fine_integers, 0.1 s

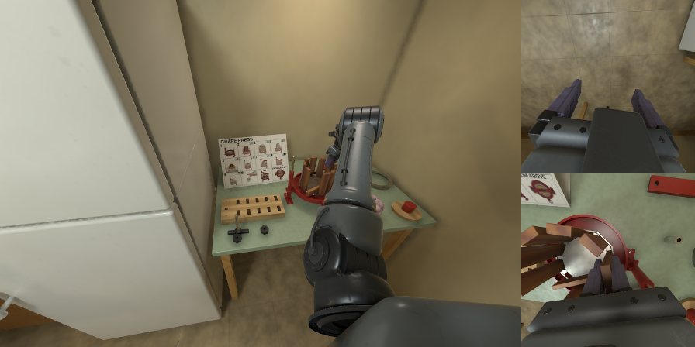R -140 -888 944, 13 -20 -97, -86 -52 -1, 17. L 350 159 691, 0 0 -100, 0 -100 0, 94. Base. Head -85 37. Camera 167 -87 1465, 6 -80 -60, -100 -8 0
-13967,-88849,94416,26252,-14808,3217,1746,34993,15945,69144,31413,-1,-3,9400,0,0,0,-14902,6461

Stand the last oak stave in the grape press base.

-13969,-88850,93017,26255,-14823,3231,0,35005,15961,69146,31415,-1,-2,9400,5,-7,5,-14890,6467
